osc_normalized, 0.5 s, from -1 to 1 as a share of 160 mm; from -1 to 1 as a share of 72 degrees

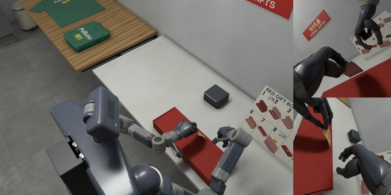R 583 -159 169, 0 0 -100, 46 89 0, 26, tips 15 27 125, 24 67 125, 6 68 125, -10 40 66, -21 39 60. L 511 -23 183, 70 1 -71, -71 -2 -70, 0, tips 15 -41 123, 23 -51 125, 6 -52 124, -10 -43 56, -22 -42 51. Base. Camera -102 -600 1382, 34 58 -74, 81 -58 -7

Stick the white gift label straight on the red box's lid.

[0.000, 0.000, 0.000, 0.000, 0.000, 0.000, 0.46, 0.000, 0.000, 0.000, 0.000, 0.000, 0.000, 0.000, 0.000, 0.000, 0.000, 0.000, 0.000, 0.000, 0.000, 0.000, -0.047, 0.004, -0.155, -0.004, -0.005, 0.004, 1.00, 0.000, 0.000, 0.000, 0.000, 0.000, 0.000, 0.000, 0.000, 0.000, 0.000, 0.000, 0.000, 0.000, 0.000, 0.000, 0.000, 0.000, 0.000]
